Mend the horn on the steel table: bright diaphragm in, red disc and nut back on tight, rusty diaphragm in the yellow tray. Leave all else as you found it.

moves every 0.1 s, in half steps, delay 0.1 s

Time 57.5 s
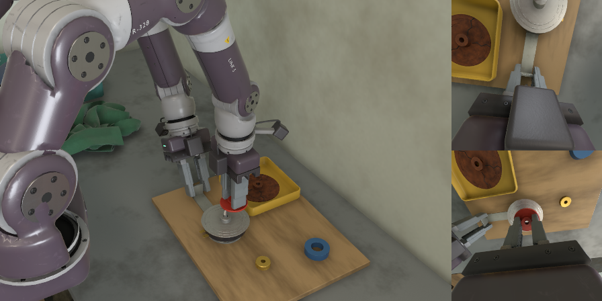C536 R505671447501600500553500415023e482555418 L489687474523588459413500451026e451573483

R487514497
R495508498
R497502499
hold
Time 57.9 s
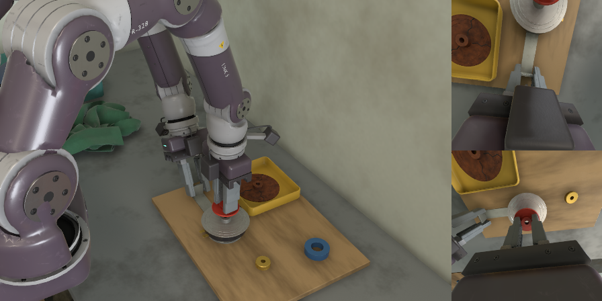C536 R503674446500600500553500415023e481556419 L489687474523588459413500451026e451573483

R499500498
hold
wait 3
R501500497
R502504499
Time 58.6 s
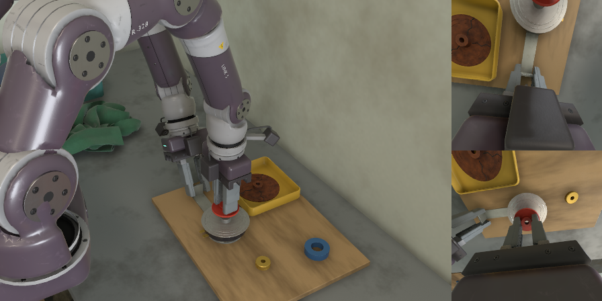C536 R503674447500600500553500415023e481556419 L489687474523588459413500451026e451573483

R500508500
R499508498499502498500
R498508496
R499512498500500500500
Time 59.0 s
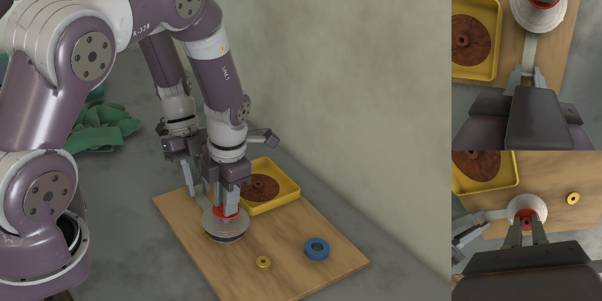C536 R503676447500600500553500415023e481558420 L489687474523588459413500451026e451573483

R500512500
R499510498
R499508498
R499504498
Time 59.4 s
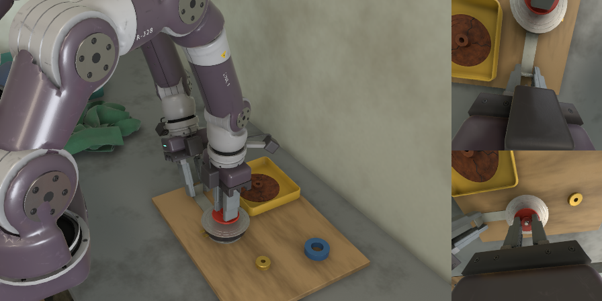C536 R503679447500600500553500415023e482560421 L489687474523588459413500451026e451573483

hold
hold
R499500498500500500521
hold
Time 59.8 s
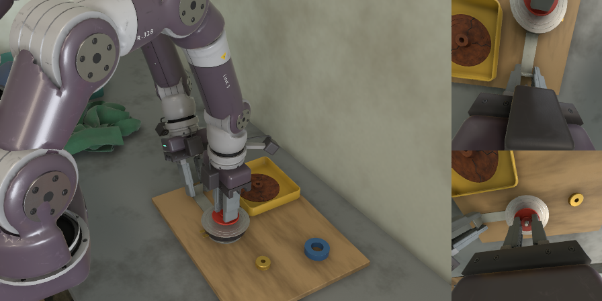C536 R503679447500600500553500415026e482561421 L489687474523588459413500451026e451573483

hold
R499498498
R499496498
R499484498
R500472496
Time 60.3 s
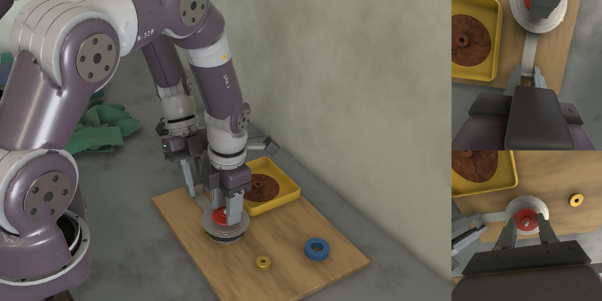C536 R503679447500600500553500415044e482561421 L489687474523588459413500451026e451573483

R509470486
R518474475500504500500
R529486460500514500500
R538502447500524500500
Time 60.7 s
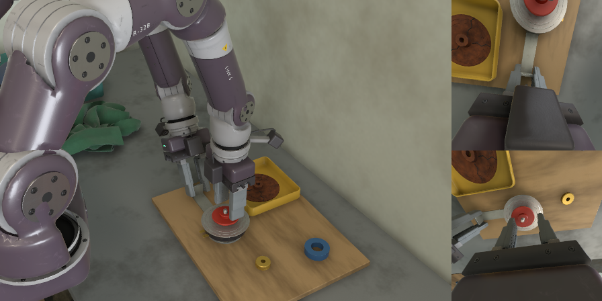C536 R505674444500600500552500415044e482556418 L489687474523588459413500451026e451573483

R547514438500528500500
R549522434499528498500
R543530440499524498500
R534536453499518498500
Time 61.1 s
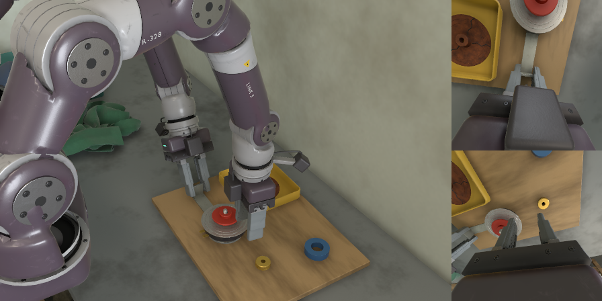C536 R515676431500600500534500406044e490557411 L489687474523588459413500451026e451573483

R523534470499510498500
R511528486
R502520495
R498512496
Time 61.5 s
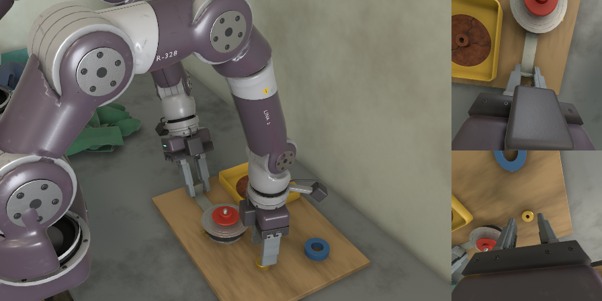C536 R520684425500600500526500404044e496563408 L489687474523588459413500451026e451573483

R497504499500500500500
R497502499
hold
hold
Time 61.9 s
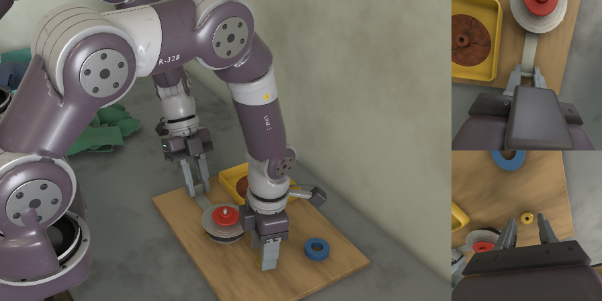C536 R520686424500600500526500404044e496565408 L489687474523588459413500451026e451573483

hold
R499508498
R501518497
R501520497
